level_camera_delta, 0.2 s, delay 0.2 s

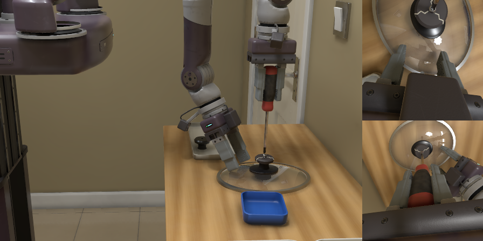R 193 274 1038, -2 100 -2, -99 -2 -11, 30. L 136 445 1070, 43 86 -26, -50 -1 -86, 54. Base. Camera 476, 0 31 95, 100 0 0

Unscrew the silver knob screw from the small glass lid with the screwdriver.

R500501500499613500470 L500507500502500500501 B500500500
